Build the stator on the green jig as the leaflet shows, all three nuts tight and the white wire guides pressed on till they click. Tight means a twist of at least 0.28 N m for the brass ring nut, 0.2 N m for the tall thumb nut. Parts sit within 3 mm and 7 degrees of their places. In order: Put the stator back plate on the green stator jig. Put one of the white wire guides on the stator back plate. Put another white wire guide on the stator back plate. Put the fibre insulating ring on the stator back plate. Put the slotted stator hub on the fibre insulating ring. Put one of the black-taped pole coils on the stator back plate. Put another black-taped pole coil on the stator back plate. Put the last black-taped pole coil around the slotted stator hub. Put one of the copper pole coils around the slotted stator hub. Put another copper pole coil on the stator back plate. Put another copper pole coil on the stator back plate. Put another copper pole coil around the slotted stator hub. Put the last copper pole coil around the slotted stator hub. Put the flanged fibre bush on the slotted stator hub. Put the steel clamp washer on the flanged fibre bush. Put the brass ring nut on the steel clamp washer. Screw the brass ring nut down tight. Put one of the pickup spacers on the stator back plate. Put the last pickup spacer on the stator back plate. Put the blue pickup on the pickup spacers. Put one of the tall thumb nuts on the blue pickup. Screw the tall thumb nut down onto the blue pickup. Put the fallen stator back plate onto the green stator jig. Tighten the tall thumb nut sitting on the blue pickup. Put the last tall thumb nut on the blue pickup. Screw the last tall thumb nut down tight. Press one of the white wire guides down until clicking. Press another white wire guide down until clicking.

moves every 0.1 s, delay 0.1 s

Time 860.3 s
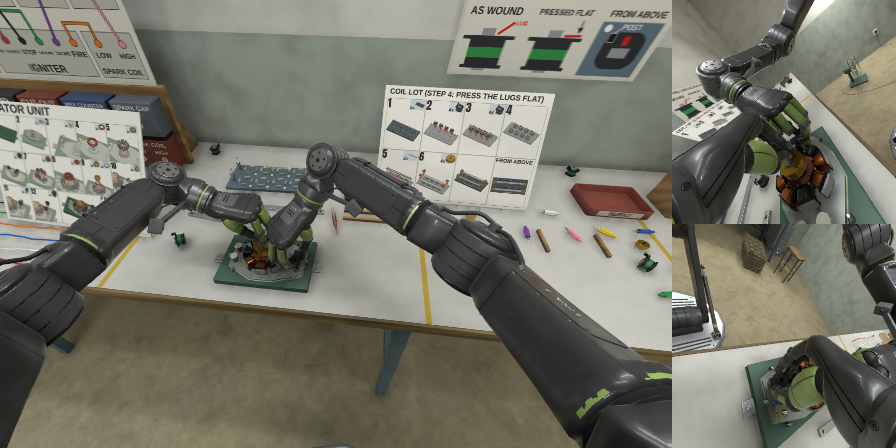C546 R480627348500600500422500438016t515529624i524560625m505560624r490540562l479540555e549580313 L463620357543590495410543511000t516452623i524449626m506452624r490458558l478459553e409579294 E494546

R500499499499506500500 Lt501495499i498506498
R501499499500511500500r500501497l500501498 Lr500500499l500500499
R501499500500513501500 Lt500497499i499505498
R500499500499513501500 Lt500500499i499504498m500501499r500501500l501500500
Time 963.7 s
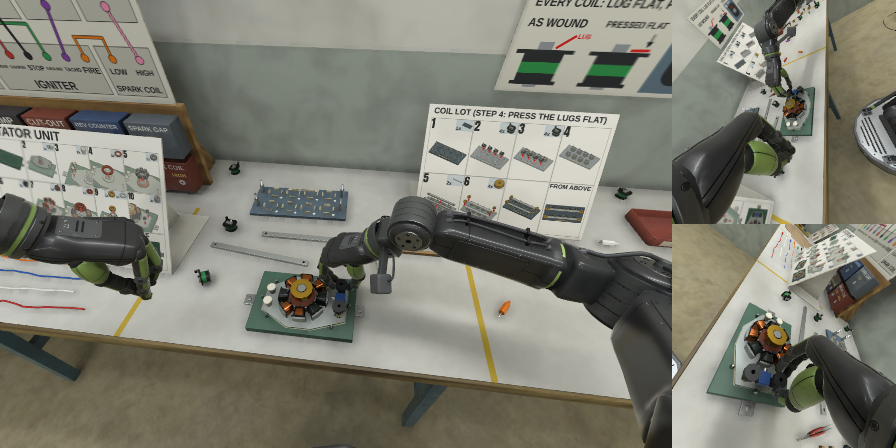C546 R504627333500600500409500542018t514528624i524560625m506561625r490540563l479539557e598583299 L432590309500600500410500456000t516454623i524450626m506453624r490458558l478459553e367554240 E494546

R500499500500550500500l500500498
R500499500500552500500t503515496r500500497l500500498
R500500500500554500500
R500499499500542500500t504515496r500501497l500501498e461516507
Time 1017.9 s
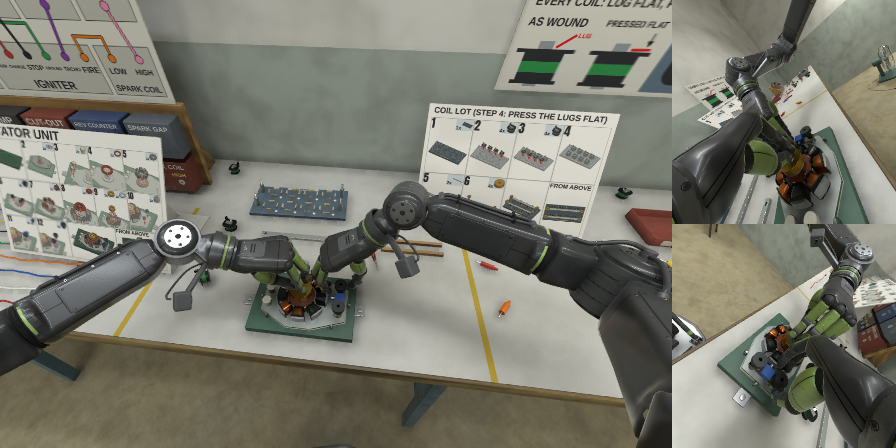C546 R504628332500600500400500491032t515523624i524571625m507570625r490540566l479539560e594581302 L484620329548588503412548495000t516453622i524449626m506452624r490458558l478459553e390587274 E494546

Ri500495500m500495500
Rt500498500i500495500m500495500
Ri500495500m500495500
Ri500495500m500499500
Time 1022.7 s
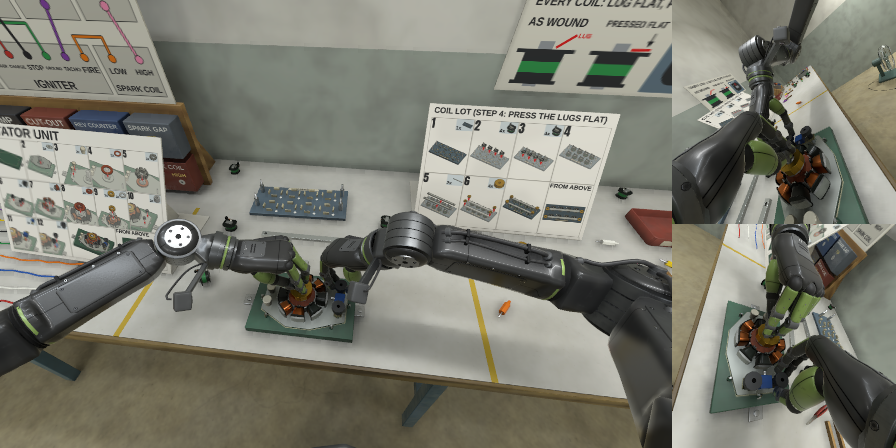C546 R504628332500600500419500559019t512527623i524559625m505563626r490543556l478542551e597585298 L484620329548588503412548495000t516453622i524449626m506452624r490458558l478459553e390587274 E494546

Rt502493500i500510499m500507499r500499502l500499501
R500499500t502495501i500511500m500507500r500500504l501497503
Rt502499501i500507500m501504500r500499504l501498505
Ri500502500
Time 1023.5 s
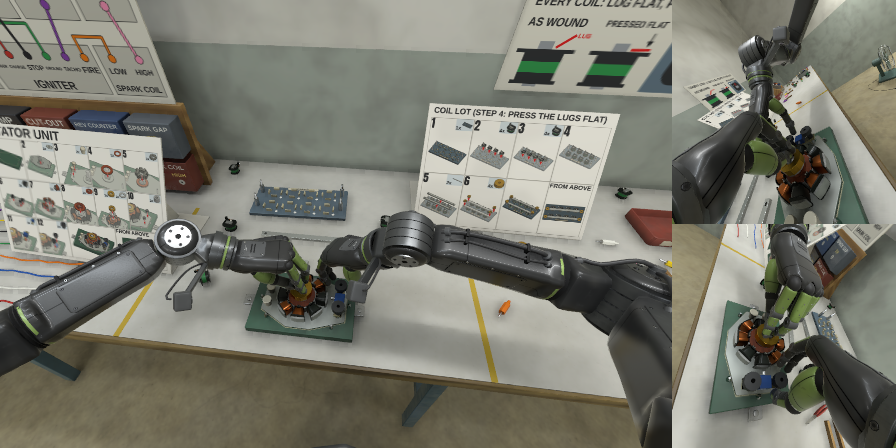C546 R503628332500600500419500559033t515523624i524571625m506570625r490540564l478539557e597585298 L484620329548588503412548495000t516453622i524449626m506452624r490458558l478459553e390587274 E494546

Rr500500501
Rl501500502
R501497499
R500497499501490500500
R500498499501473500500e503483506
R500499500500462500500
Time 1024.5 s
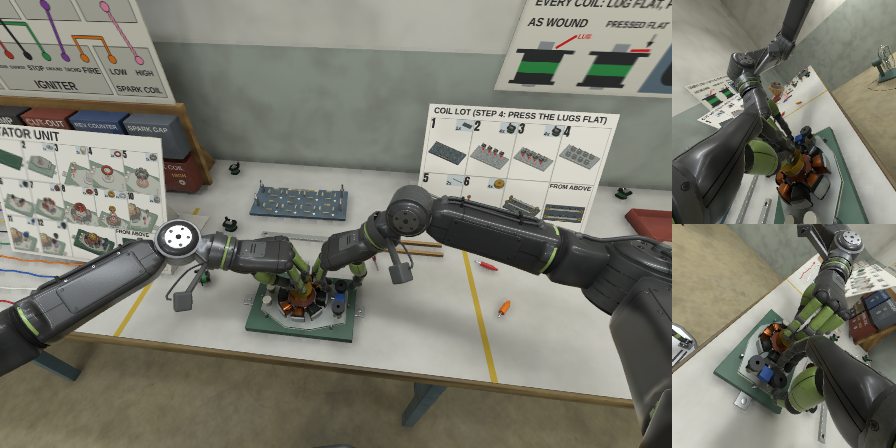C546 R504627332501600500400501498033t515523624i524571625m506570625r490540566l479539559e595578303 L484621329548588503412548495000t516453622i524449626m506452624r490458558l478459553e390587274 E494546

R501501499500500500500
hold
hold
Rt500504500i500497500m500495500
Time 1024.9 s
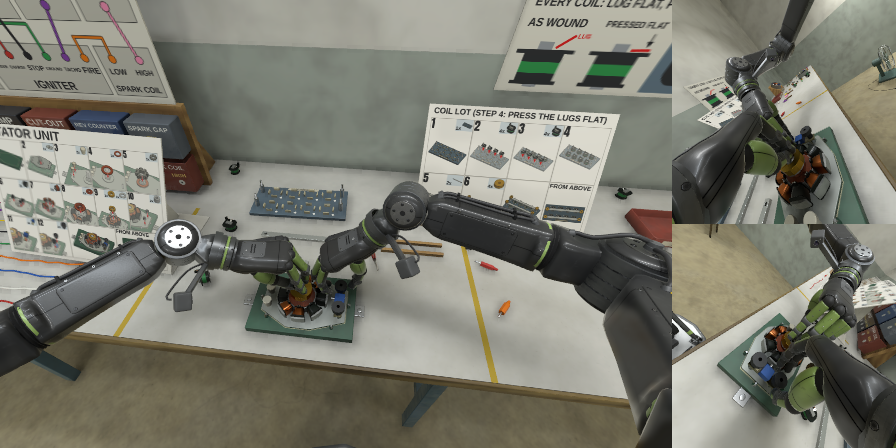C546 R504628332500600500400500491033t515523624i524571625m506570625r490540566l479539559e594579303 L484621329548588503412548495000t516453622i524449626m506452624r490458558l478459553e390587274 E494546

Rt500505500
Ri500496500m500495500
Rt500499500i500497501m500495500
Ri500496501m500495500
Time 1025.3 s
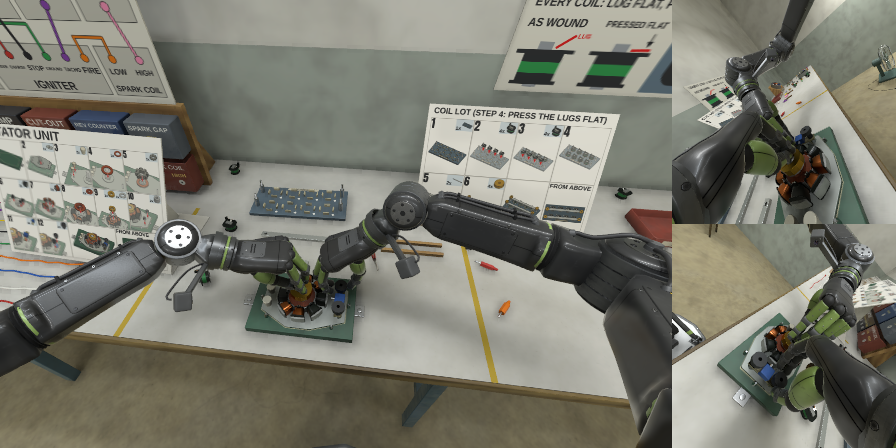C546 R504628332500600500400500491025t515526624i524567625m506565625r490540566l479539559e594579303 L484621329548588503412548495000t516453622i524449626m506452624r490458558l478459553e390587274 E494546

Ri500495500m500495500
Ri500493500m500499500
Ri500494499m500500499
Ri499494500
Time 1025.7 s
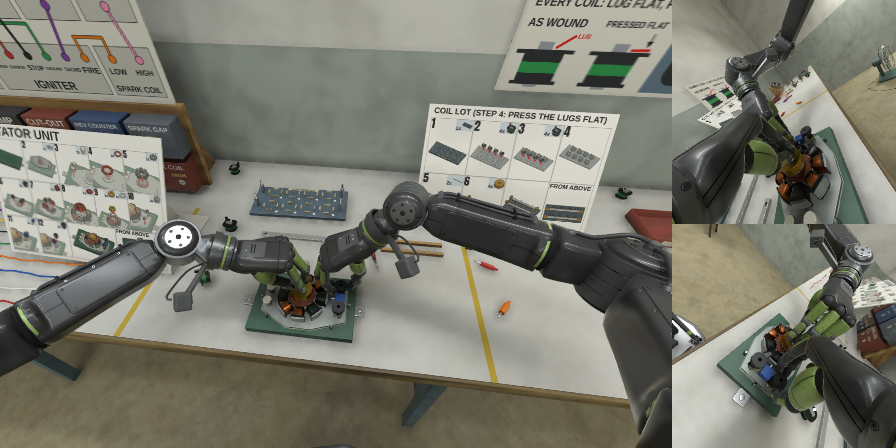C546 R504628332500600500400500491022t515525624i524561626m507562626r490540566l479539559e594579303 L484621329548588503412548495000t516453622i524449626m506452624r490458558l478459553e390587274 E494546

Rt501506499i499496499m500496499
Rt502517496i498492497m499491497r500500498l500500498
Rt503527491i497487494m499486494r500500497
Rt502524493m499488495r500500497l501500497
R501498499500501500500t502522493i498488495m500489495r500500497
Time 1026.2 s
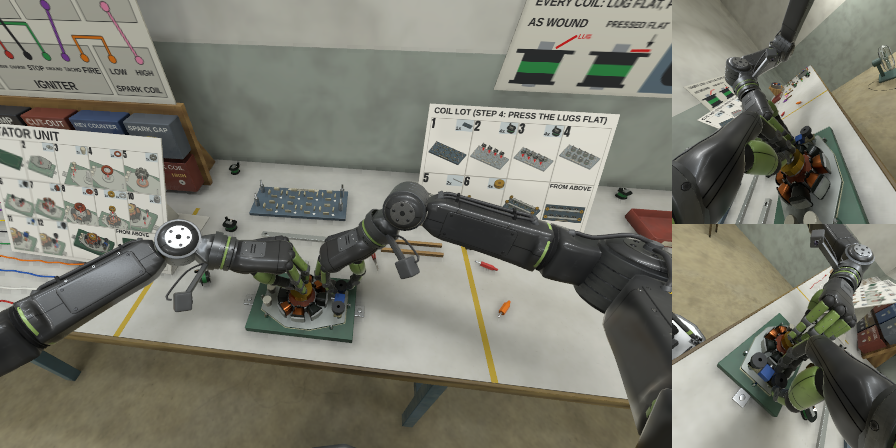C546 R504628332500600500400500491017t515527624i524559625m506560625r490540564l479539558e594579303 L484621329548588503412548495000t516453622i524449626m506452624r490458558l478459553e390587274 E494546

R500498499500505500500r500500497l501501498
R500499500500510500500t502523492r500500497l500500498
R501498499500513501500t502522493m499489495r500500497l500500498
R501498499500513501500i497490496l500500498
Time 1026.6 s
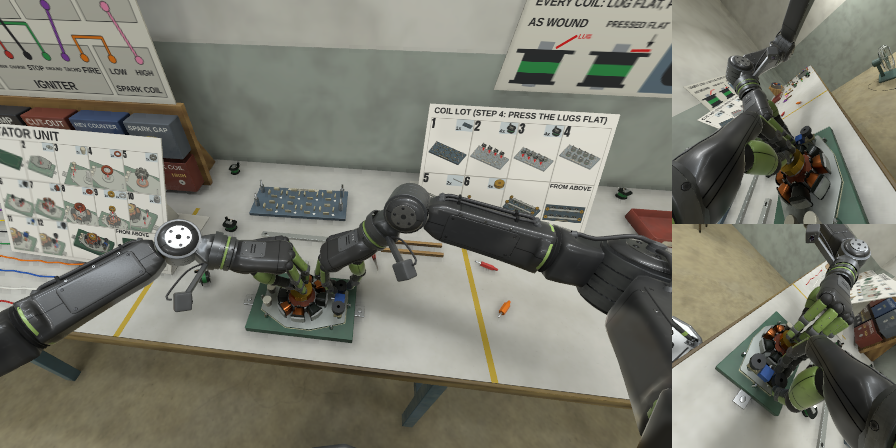C546 R504628332501600500400501499017t514527624i524558625m507560625r490540561l479540555e595579302 L484621329548588503412548495000t516453622i524449626m506452624r490458558l478459553e390587274 E494546

R500499499500508500500t505521493r500501497l500501498
Rt506524492i497488496m499486494l500501498
Rt508528490i498487495m499485492
Rt508531488i497485494m499483491r500501499l500501499
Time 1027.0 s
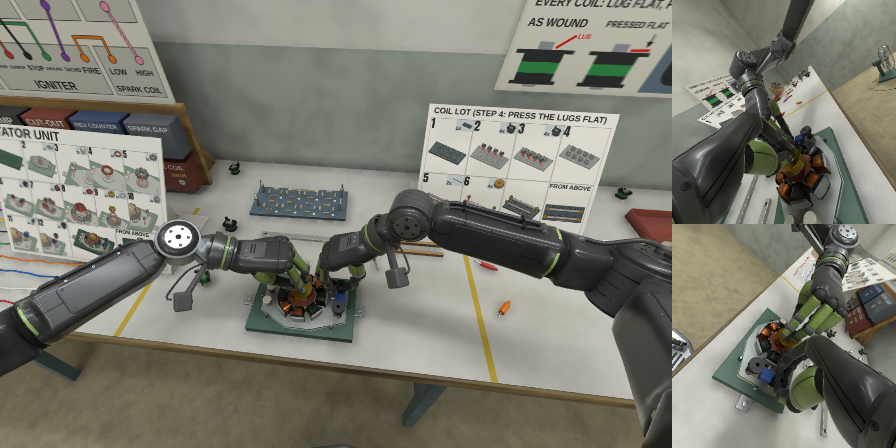C546 R504628332500600500401500511017t512528624i524558625m507561625r490541557l478540552e597579301 L484621329548588503412548495000t516453622i524449626m506452624r490458558l478459553e390587274 E494546

R500498500500501500500
R500498500500507500500r499501499l500501499
R500498499500513500500t509531488r499501499
R501498499500511501500
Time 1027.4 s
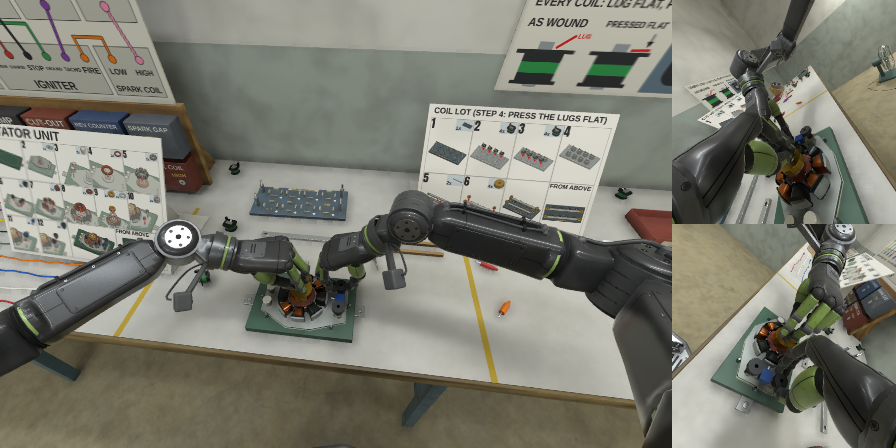C546 R503628332500600500402500518017t511527624i523558625m509561625r490542556l478542551e597579301 L484621329548588503412548495000t516453622i524449626m506452624r490458558l478459553e390587274 E494546

hold
Rt512531488i498486494m496482491r500501500
hold
R500498500500502500500t513531488
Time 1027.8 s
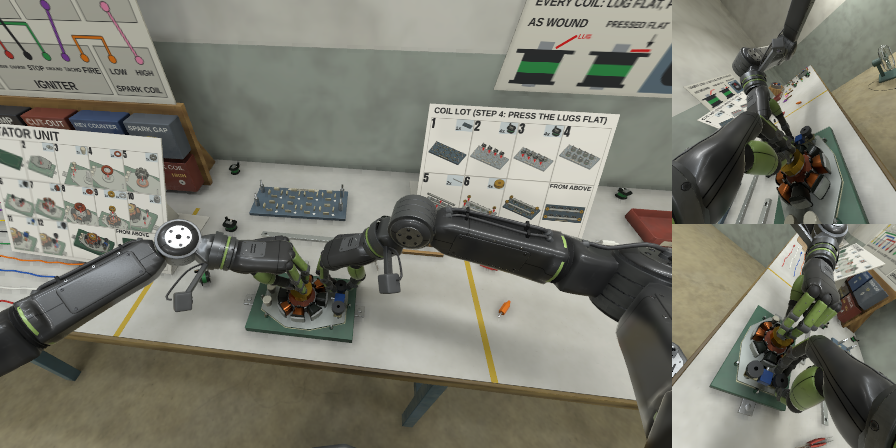C546 R504628332499600500403500525016t510528624i524557625m507561625r490543556l478542551e598580300 L484621329548588503412548495000t516453622i524449626m506452624r490458558l478459553e390587274 E494546

R500499500500508499500
R500499500500513499500
R500498499500511500500t514531487
hold
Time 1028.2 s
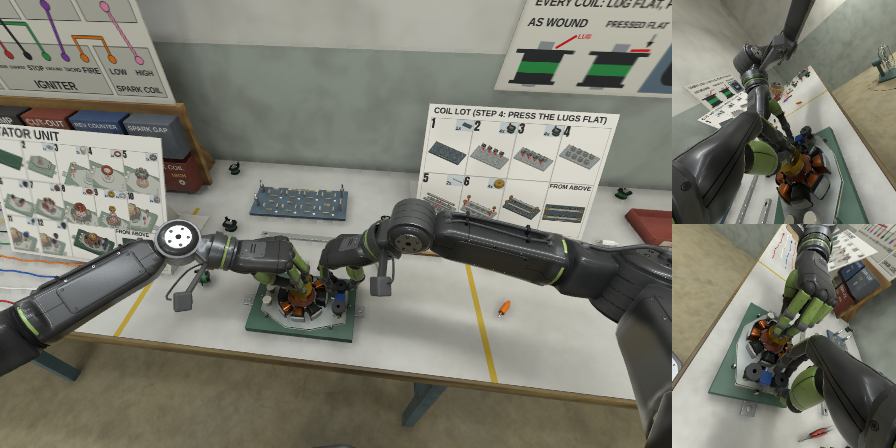C546 R504628332500600500407500536015t511528624i525557625m505561625r490543556l478542551e598580300 L484621329548588503412548495000t516453622i524449626m506452624r490458558l478459553e390587274 E494546

hold
Rt508529488
hold
R500499500500504500500
R500499500500511500500
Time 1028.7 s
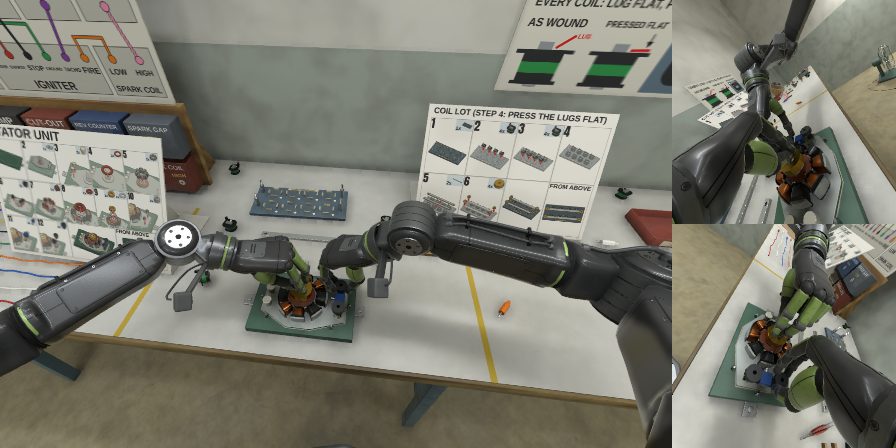C546 R504628332500600500408500539015t517529624i525557625m505561625r490543556l478542551e598580300 L484621329548588503412548495000t516453622i524449626m506452624r490458558l478459553e390587274 E494546

R500498500500513500500
R500498500500508500500
Rt500528489i496487495m500479490
Rt494521492m500478489
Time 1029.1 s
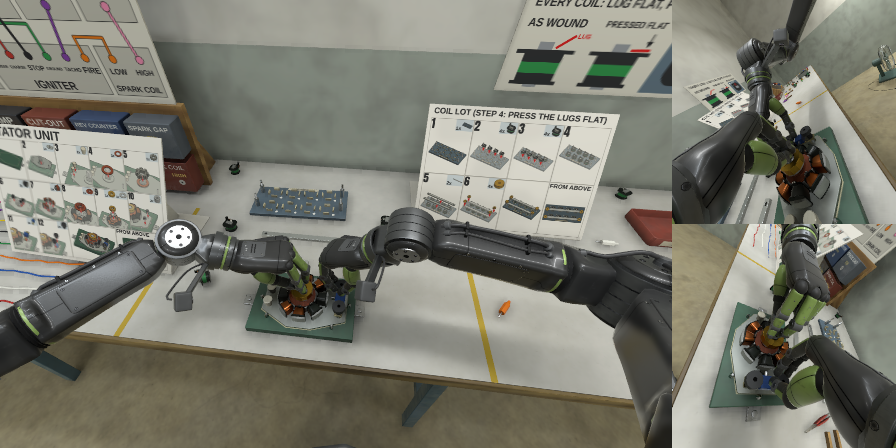C546 R503628332500600499414500550000t527543619i524552623m505560625r490543556l478542551e598582299 L484621330548588503413548495000t516453622i524449626m506452624r490458558l478459553e391587274 E494546

Rt492511496i497488496m499483493
Rt495509497i498490496m498486494l500500501
Rt494497502i499500499m499496497r500500503l501498502
Rt491483505i500510500m500508499r500497505l500499504 Li498506497
Rt490476506i501511500m499512500r500498508l501498505
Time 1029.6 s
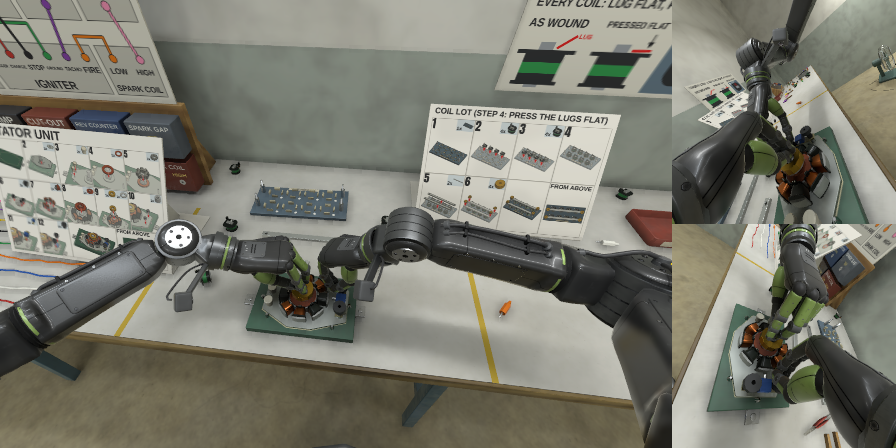C546 R503627332499600500414500550000t527547619i524554625m507558625r490543557l478541552e598582299 L484621329548588503413548495000t516453622i524449626m506452624r490458558l478459553e391587274 E494546

Rt489473506i501512501m500512501
Rt487475504i500509501m499507501r500500504l500500502
Rt487481501m500502500r500500502l500500502
R502501499500500500500t496497500
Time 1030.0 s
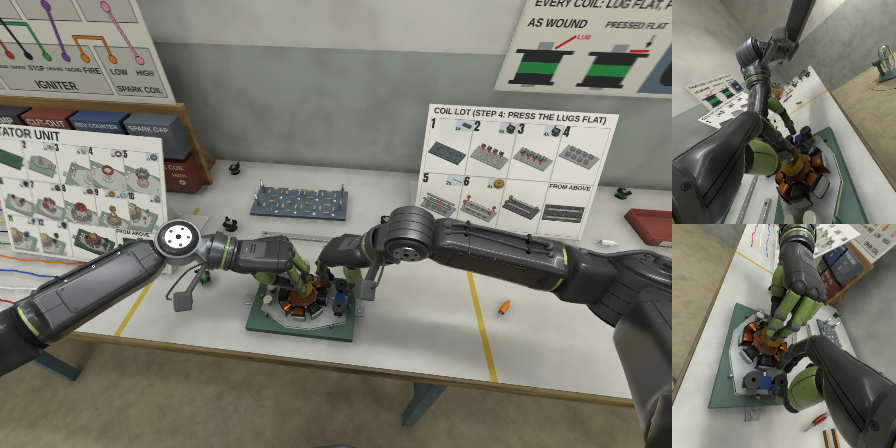C546 R503627332500600500414500551032t517522624i524568625m507571625r490540565l478539557e598582300 L484621330548588503412548495000t516453622i524449626m506452624r490458558l478459553e391587274 E494546

Rt502505500l501500502
Rt504507500
Rt502505500
R500499499
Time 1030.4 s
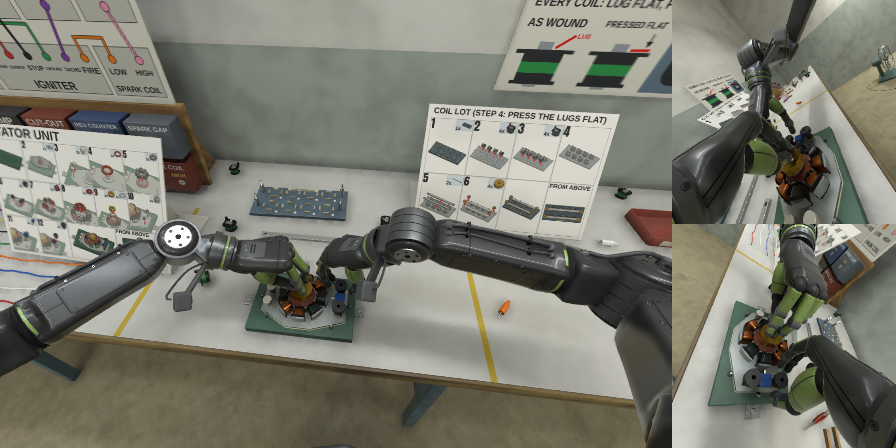C546 R504628332500600500414500551034t514521624i524570626m507571625r490540566l479539559e598582299 L484621329548588503412548495000t516453622i524449626m506452624r490458558l478459553e390587274 E494546

hold
hold
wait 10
R500498500500498500500
R500498500500488500500
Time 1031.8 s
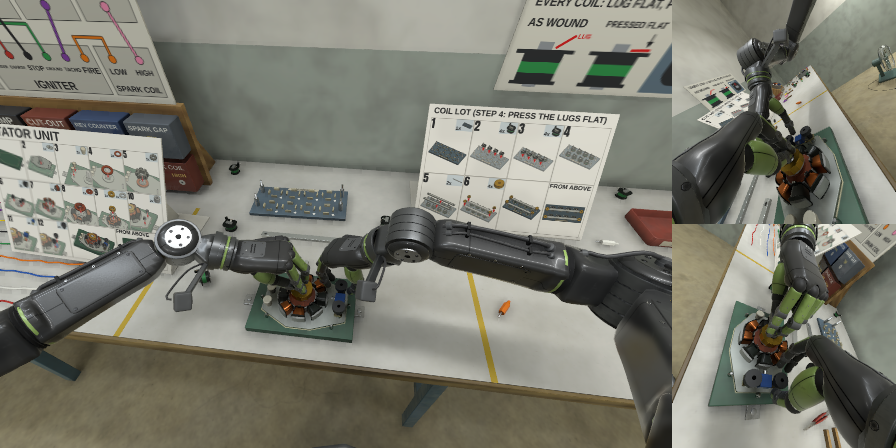C546 R504628332500600500414500551032t515523624i524570626m507571625r490540566l479540559e598582299 L484621329548588503412548495000t516453622i524449626m506452624r490458558l478459553e390587274 E494546

R500499499501477500500
R501499499501472500500
R501499499500474500500
R500499500500485500500
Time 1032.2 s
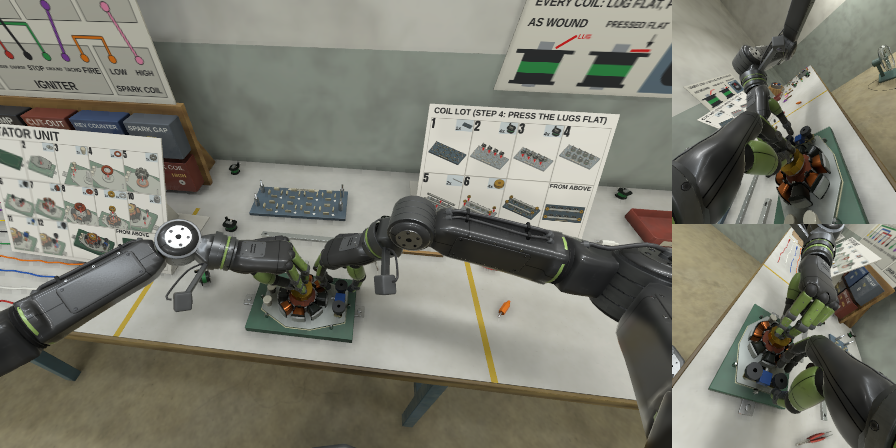C546 R504628332500600500403500524032t515523624i524570626m507571625r490540566l479540559e598579301 L484621329548588503412548495000t516453622i524449626m506452624r490458558l478459553e390587274 E494546

R501501499500497500500
Re502497500
hold
hold
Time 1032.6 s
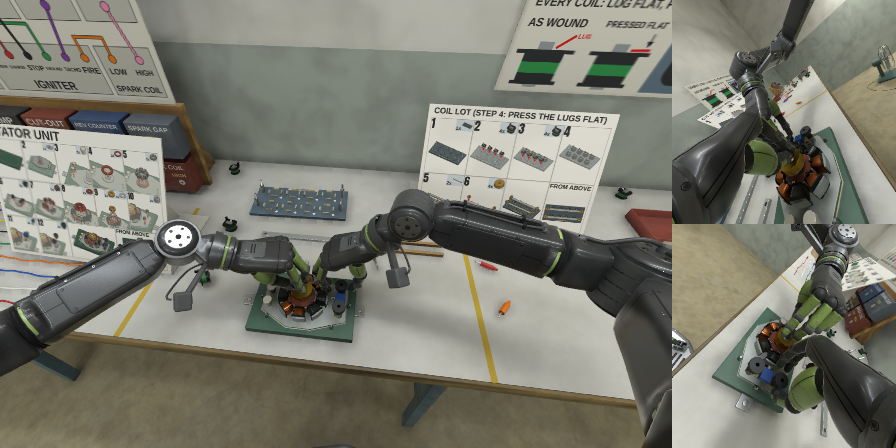C546 R504628332500600500401500512032t515523624i524570626m507571625r490540566l479540559e597578301 L484621329548588503412548495000t516453622i524449626m506452624r490458558l478459553e390587274 E494546

hold
R500499500
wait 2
R500499499t500501500i500498500m500499500
Rt500505500i500494500m500495500
hold
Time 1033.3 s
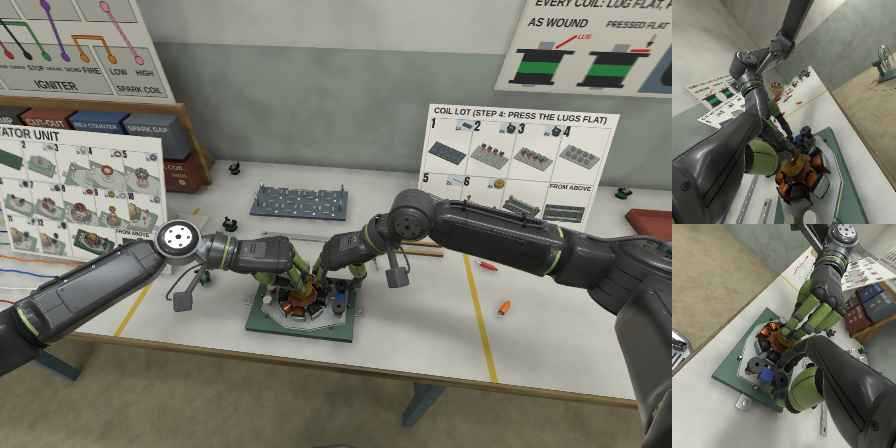C546 R504628332500600500401500512030t515524624i524569626m507570625r490540566l479540559e597578302 L484621329548588503412548495000t516453622i524449626m506452624r490458558l478459553e390587274 E494546

Rt500505500i500494500m500495500
Rt500499500i500494500m500495500
Ri500494500m500495500
Ri500494500m500495500
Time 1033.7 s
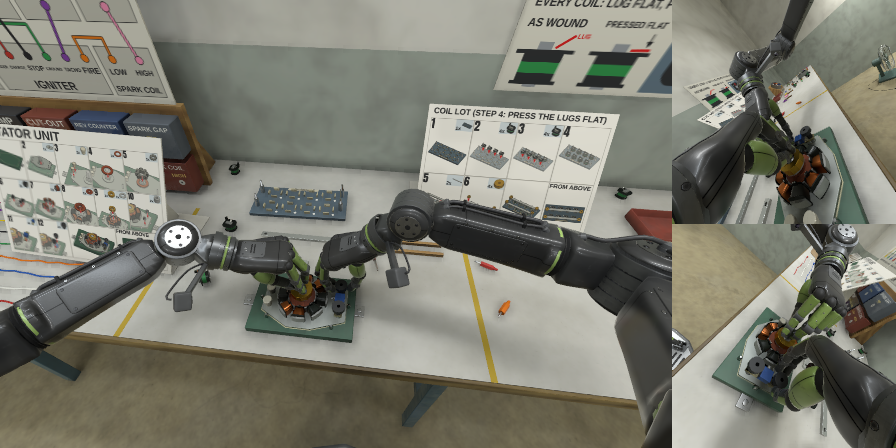C546 R504628332500600500401500512022t515525625i524561626m507563625r490540566l479540559e597578302 L484621329548588503412548495000t516453622i524449626m506452624r490458558l478459553e390587274 E494546

Rt501510498i499496499m499497499
Rt502523493i498492496m499493496r500500497l500500498
Rt504533488i497487494m499488493
Rt504533487i497485494m499486493r500500497l501500497
Rt502528490i498487495m500487494r500500497
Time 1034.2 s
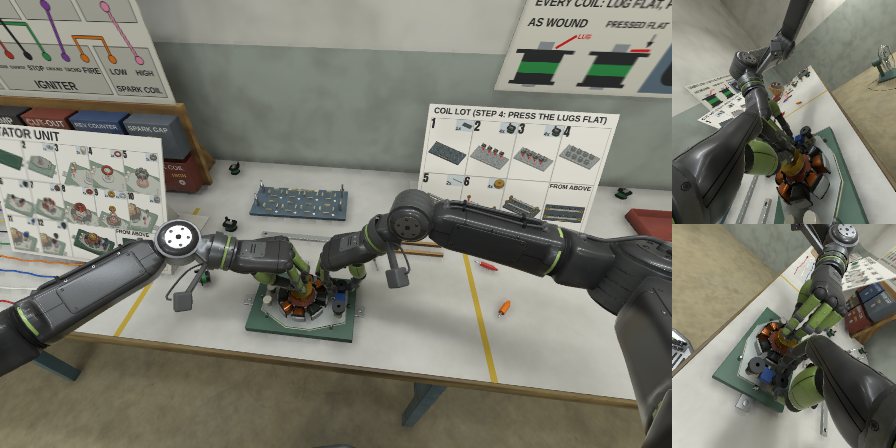C546 R504628332500600500401500512017t516528624i523559625m506562625r490540564l479540557e597578302 L484621329548588503412548495000t516453622i524449626m506452624r490458558l478459553e390587274 E494546

Rt502530489i498485494m500486494l501501498
Rt502531487m500485493r500500497l500500498
Rt500524492i498489496m499489495l500500498
Rt500526491m499488495r500501497l500500498
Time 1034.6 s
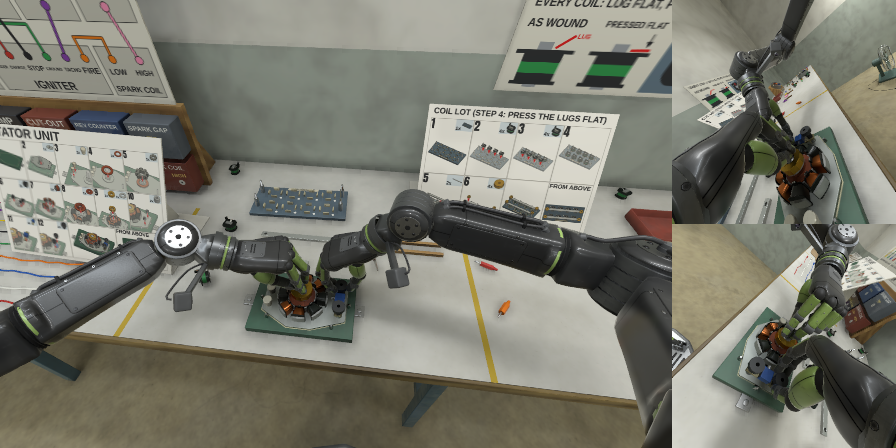C546 R504628332500600500401500512016t516529624i524558625m507562625r490540560l479540554e597578302 L484621329548588503412548495000t516453622i524449626m506452624r490458558l478459553e390587274 E494546

Rt501529489i497487495m499487494l500501498
Rt501532487i497485494m499485493r500501498l500501498
Rr500501498
Rl500501499
Rr500501499
R500499500500502500500
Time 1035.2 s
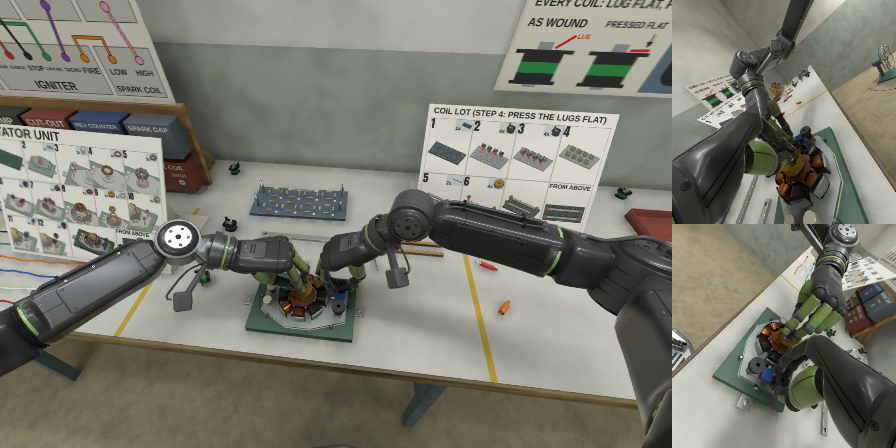C546 R504628332500600500401500512015t516529624i525557625m505561625r490542557l478541551e597578302 L483621330548588503412548495000t516453622i524449626m506452624r490458558l478459553e390587274 E494546

R500499500500507500500
R500498500501511500500
R500498501501513500500
R500499501500512501500
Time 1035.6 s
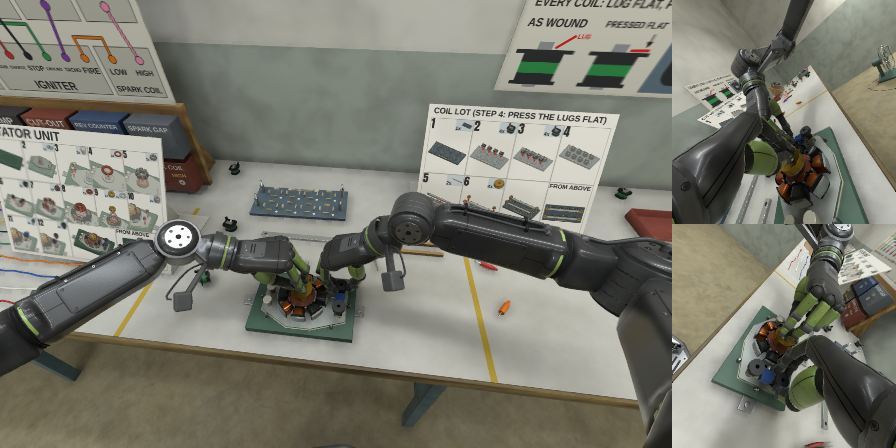C546 R504628332500600500402500521015t514529624i525557625m505562625r490542556l478542551e598578301 L484621330548588503412548495000t516453622i524449626m506452624r490458558l478459553e390587274 E494546

R500499501500507501500
hold
hold
hold
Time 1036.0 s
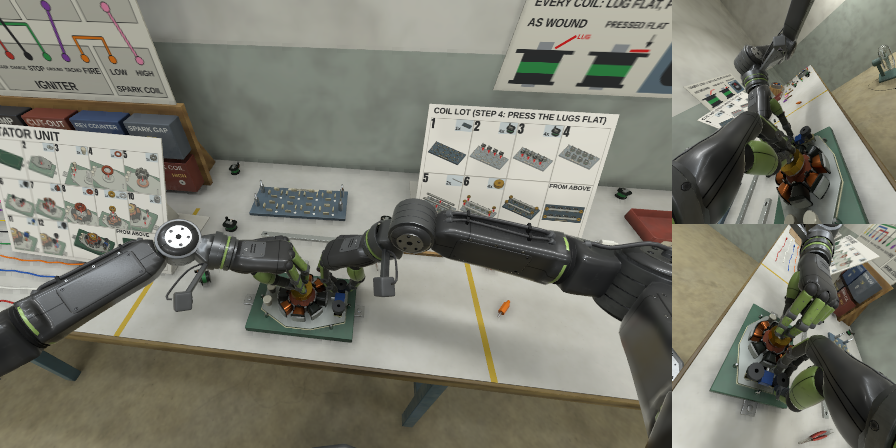C546 R504628332500600500405500532015t512529624i525556625m505562625r490542556l478542551e599579300 L483621330548588503412548495000t516453622i524449626m506452624r490458558l478459553e390587274 E494546

Rt506531488i496488495m501484492r499501499
hold
hold
R501499501500507499500
R501499501500514499500t507532487
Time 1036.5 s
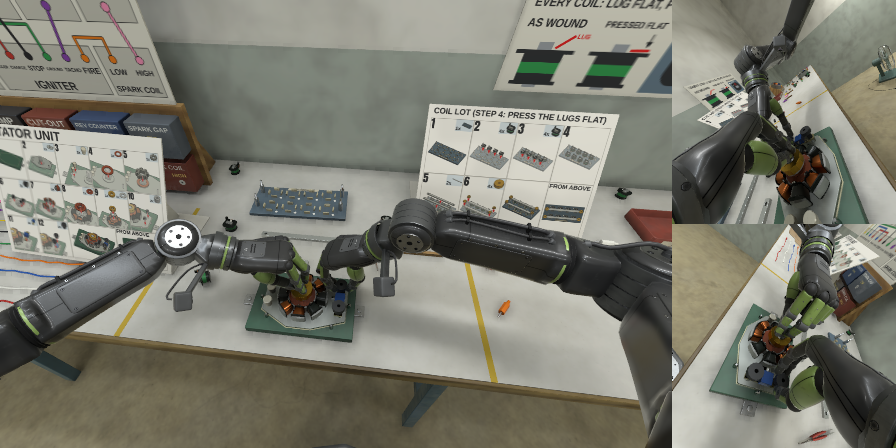C546 R504628332500600500406500533016t512529624i523557625m508563625r490543556l478542551e599579300 L484621330548588503412548495000t516453622i524449626m506452624r490458558l478459553e390587274 E494546

R501499501500511500500
R501499502500505500500
Rt510531488
R501499502501501500500
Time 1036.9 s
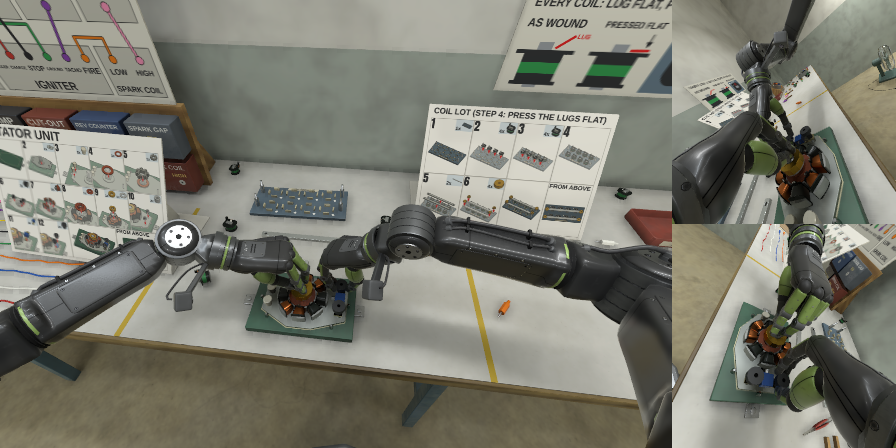C546 R504628332500600499410500544015t510529624i523556625m508563625r490543556l478542551e598580300 L484621330548588503412548495000t516453622i524449626m506452624r490458558l478459553e390587274 E494546

Rt511531487
hold
hold
Rt511532487m497482491
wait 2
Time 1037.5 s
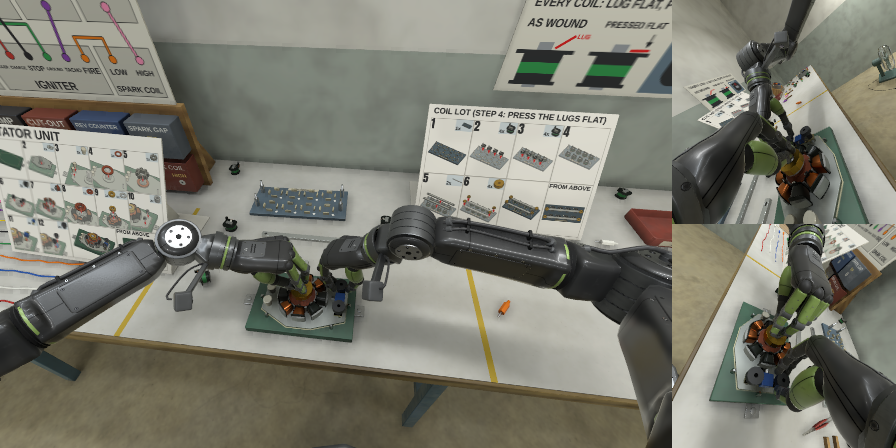C546 R504628332500600500410500544015t512529624i523556625m507563625r490543556l478542551e598580300 L484621330548588503412548495000t516453622i524449626m506452624r490458558l478459553e391587274 E494546

R501498502500506500500
R501498502500511500500
R502499502501509500500t511532487
hold
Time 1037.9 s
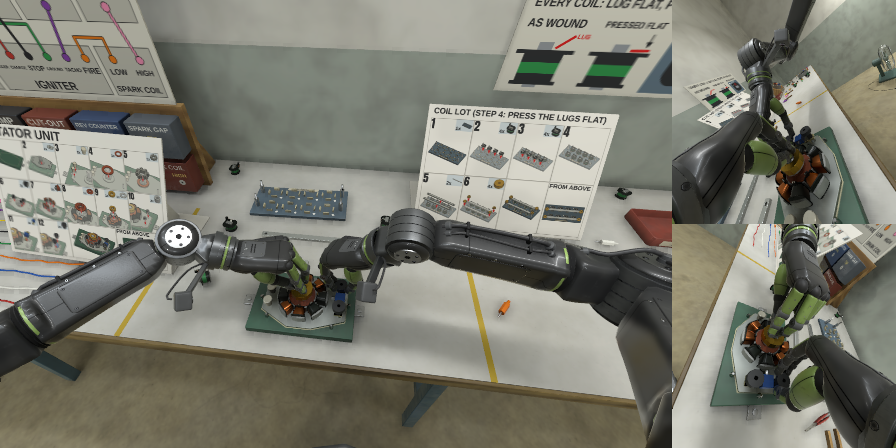C546 R503628332500600500414500552015t512529624i523556625m506563625r490543556l478542551e598581300 L484621330548588503412548495000t516453622i524449626m506452624r490458558l478459553e391587274 E494546

hold
Rt507531487i498487494m499479490
Rt504530488i498487495
Rt502520493i498492497m498486494
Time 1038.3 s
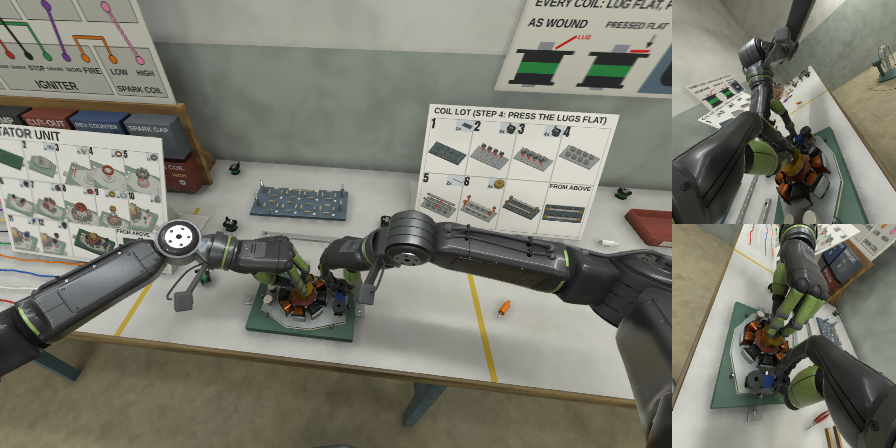C546 R503628332500600500415500553012t519531624i524555624m510563625r490543556l478542551e598581300 L484621330548588503413548495000t516453622i524449626m506452624r490458558l478459553e391587274 E494546

R502499502500501500500t499505499i499498500m496496499
Rt499499500i499502500m496502500
Rt499497500i500504500m499504500
Rt499494500i501510500m499507500r500499501l500500501
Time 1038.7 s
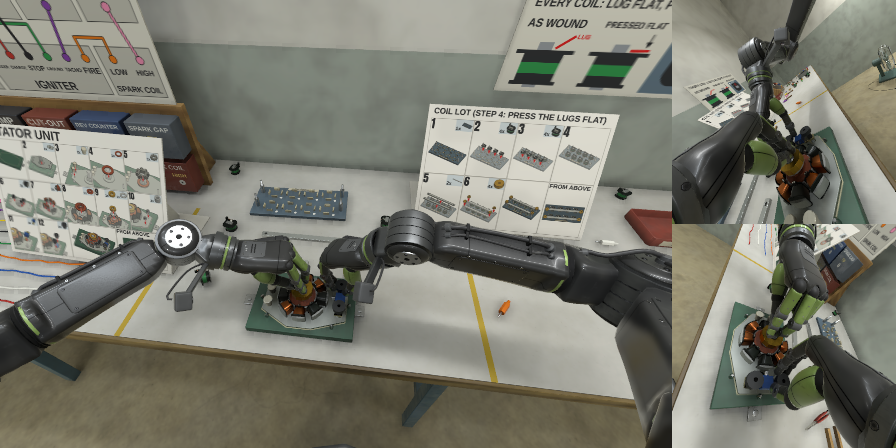C546 R503628332500600500415500553016t519529624i523557625m507565625r490543556l478542551e598581300 L484621330548588503413548495000t516453622i524449626m506452624r490458558l478459553e391587274 E494546

Rt497492500i500513500m499508500r500498504l501498503
R501499500t496493500i499512500m499503500l501497504
Rt497498500i499506500r500499506l500499504
Rt499501500i500501500l500500503
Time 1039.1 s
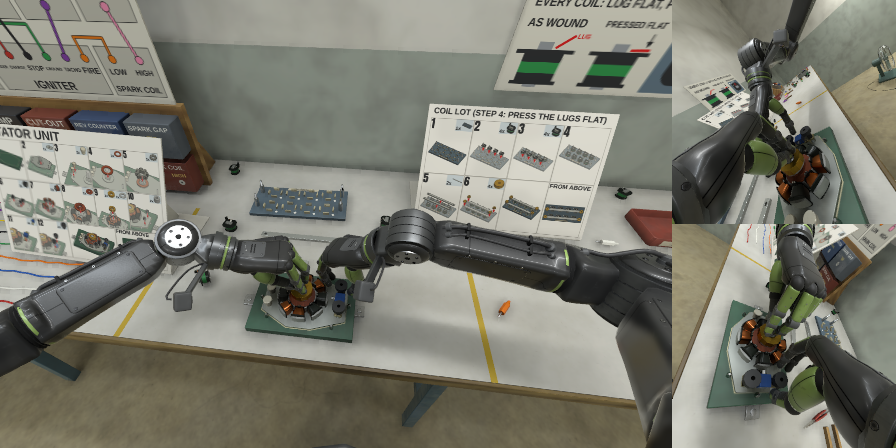C546 R504628332500600500415500553035t516521624i523571625m506571625r490541560l478539554e598581299 L484621329548588503412548495000t516453622i524449626m506452624r490458558l478459553e390587274 E494546

Rr500500504
Rl501500502
Rr500500502
Rr500500502l500500502
hold
R500497499 L501500499
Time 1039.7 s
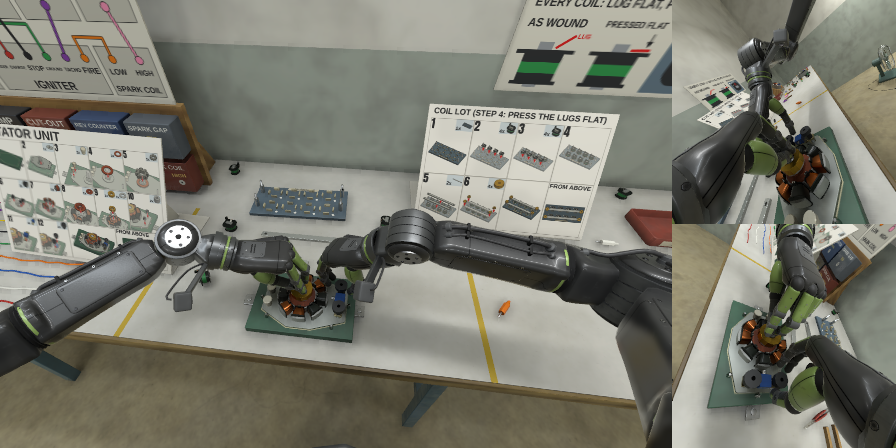C546 R504628332500600500415500553033t515523624i523571625m506571625r490541565l478540558e598581299 L484621329548588503412548495000t516453622i524449626m506452624r490458558l478459553e390587274 E494546

R500494499l501499501 L501497499
R500489499 L500494499
R501487499 L499491499
R501488498 L498493499501500500500
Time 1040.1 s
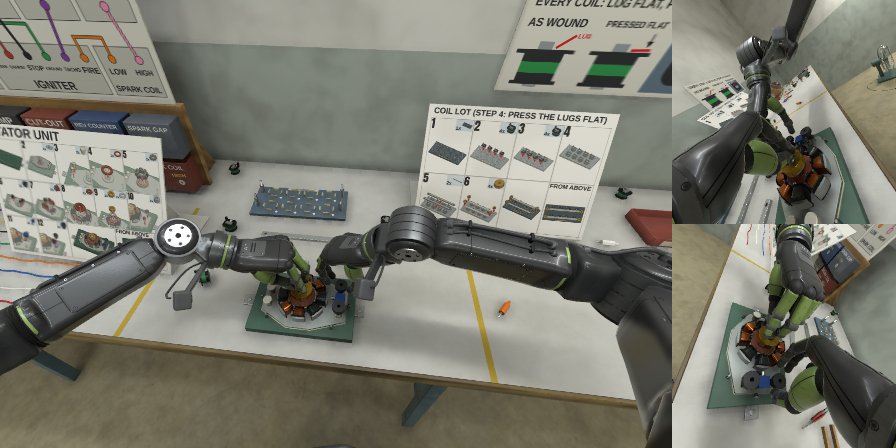C546 R504626332500600500415500553033t515523624i523571625m506571625r490541566l479539560e598580300 L484620329548588503412548495000t516453623i524449626m506453624r490458558l478459553e390587274 E494546

R501488498500499500500 L495496499502499500500
R502483499500498500500 L491496500502499501500
R504477498500497500500 L488494502503499501500
R507472497500496500500 L485494503504499501500
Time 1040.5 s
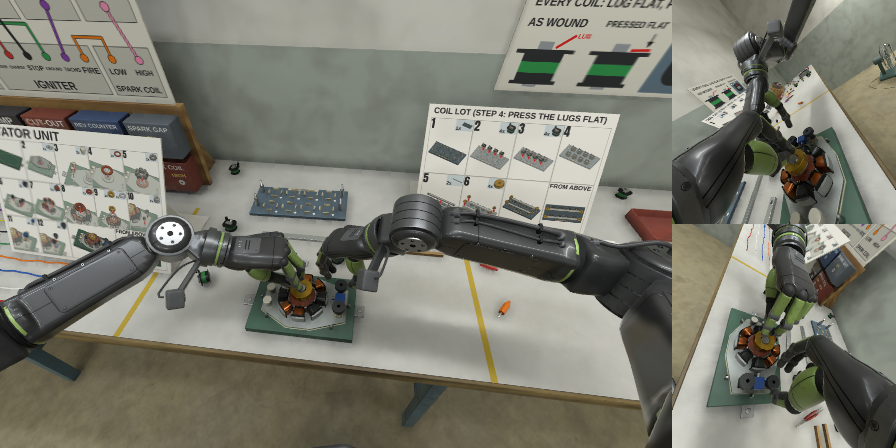C546 R504620332500600500415500552033t515523624i523571625m506571625r490541566l479539560e599577300 L481618330547588505412547495000t516453623i524449626m506453624r490458558l478459553e389585273 E494546

R511469497500495500500e510480500 L482496503505498502500
R516471495500495500500 L481499504506498502500
R521474494500495500500 L481502506506498501500
R525477494500495500500 L483505507505498501500
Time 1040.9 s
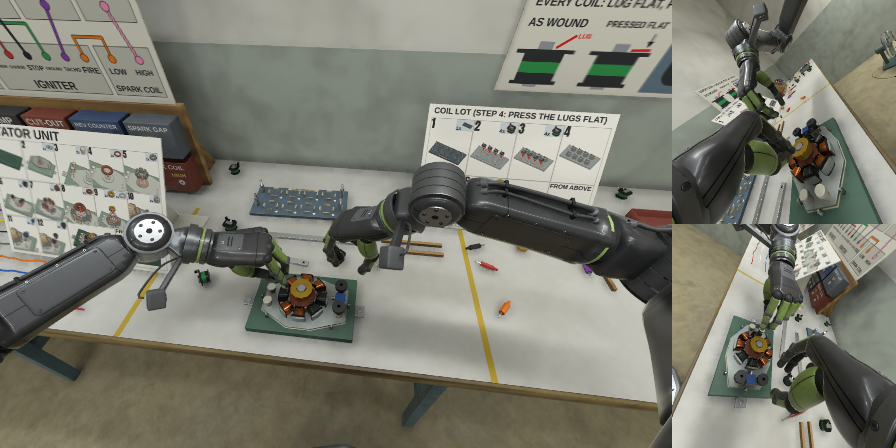C546 R509607331500600500411500546033t515523624i523571625m506571625r490541566l479539560e604570300 L473616332545588513411546496000t516453623i524449626m506453624r490458558l478459553e385584269 E494546

R528480493500495500500 L484507507505498502500
R532483493500495499500 L487507506504499502500
R533485492500496499500 L490506505503499501500
R528488493500496500500 L493504503502499501500
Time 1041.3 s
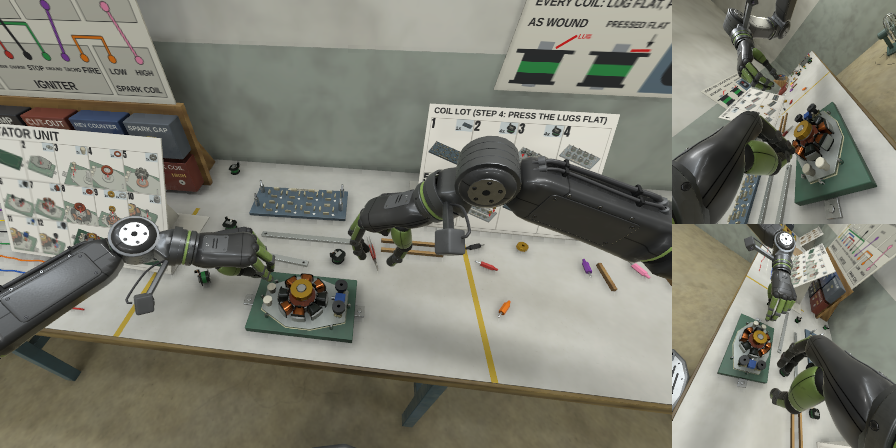C546 R521599328500600500408500539033t515523624i523571625m506571625r490541566l479539560e613564292 L466619336543588520410544497000t516453623i524449626m506453624r490458558l478459553e383584266 E494546

R522491494499497500500 L496502501
R515494496499498500500 L498500501501500500500
R509496497
R504498498
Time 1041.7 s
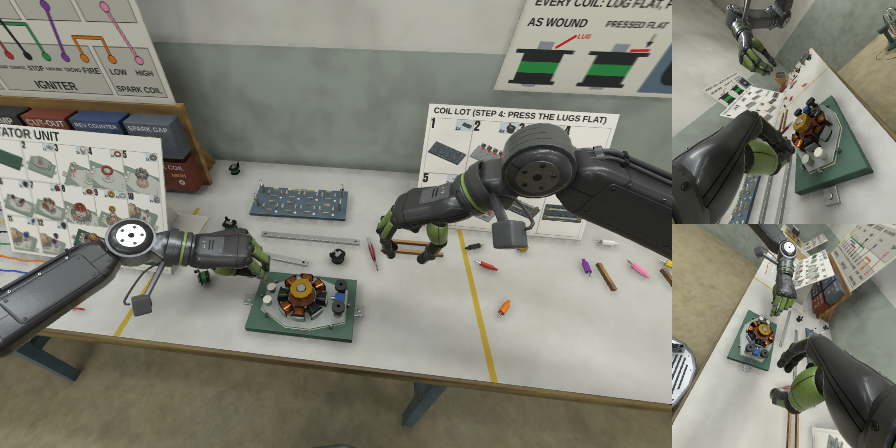C546 R531594326500600500406500535033t515523624i523571625m506571625r490541566l479539560e620561285 L464621337542588523410543498000t516453623i524449626m506453624r490458558l478459553e383585265 E494546

hold
hold
hold
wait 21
L502506499e501500502
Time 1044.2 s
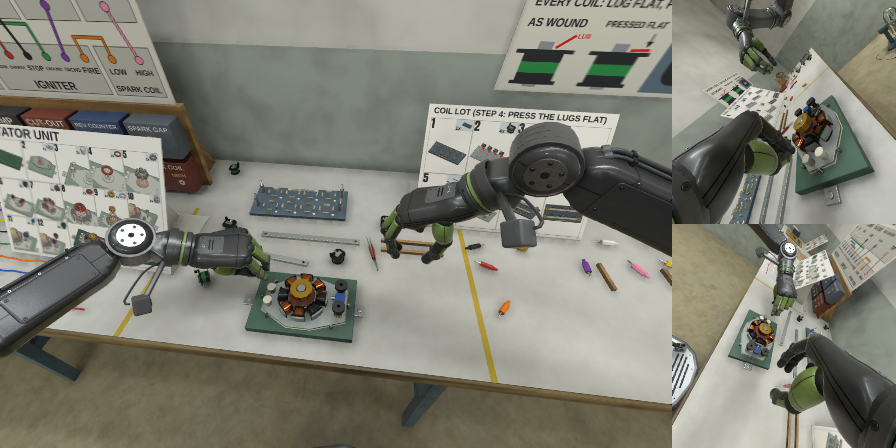C546 R532594325500600500406500535033t515523624i523571625m506571625r490541566l479539560e620561284 L464621337542588523410544498000t516453623i524449626m506453624r490458558l478459553e383585265 E494546

L504513499
L503514500
L501512499
L500509499
